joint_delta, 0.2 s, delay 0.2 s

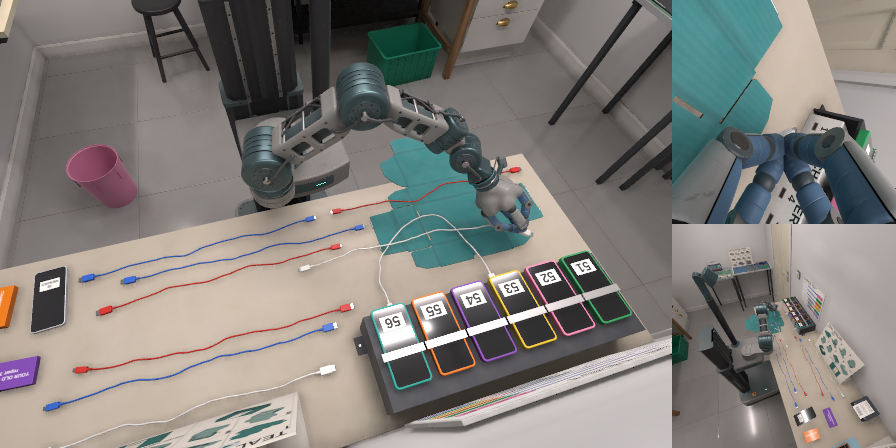R joints 15 -93 43 84 23 6 63, 484 535 890, 52 56 -64, 83 -15 54, 0, tips 0 -9 158, 9 0 158, 0 9 158, -9 0 158. Torso joints 521. Base. Camera 779 -64 1668, -47 17 -86, 29 96 2

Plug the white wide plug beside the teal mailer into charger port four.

R433504533468663569615500t500530478i458500464m500457463r542500463 B500500500
